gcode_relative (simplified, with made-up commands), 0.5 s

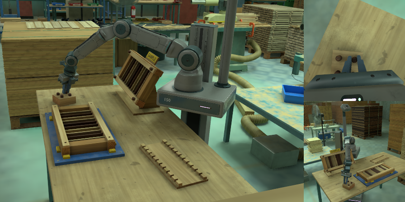R 146 -724 59, -9 -32 -94, -96 27 0, 17. Base. Camera 1730 534 754, -86 -38 -35, -42 91 4

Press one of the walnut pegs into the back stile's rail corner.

G91 G1 X1.0 Y-0.3 Z29.3 A0.0 B0.0 C0.0 S0.0
